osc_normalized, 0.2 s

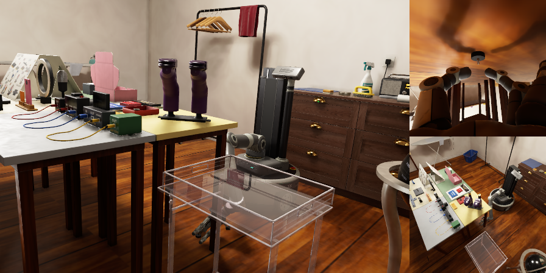R 686 221 49, 52 -50 -69, 74 67 7, 28, tips 0 -26 166, 30 126 156, 0 26 170, -30 126 155. Base. Camera 1716 1571 1017, -59 -77 -23, -80 59 6

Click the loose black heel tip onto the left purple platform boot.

[0.006, 0.009, -0.006, 0.000, 0.000, 0.000, 0.60, 0.000, 0.000, 0.000, 0.000, 0.000, 0.000, 0.000, 0.008, 0.008, 0.000, 0.000, 0.000, 0.000, 0.000, 0.000]
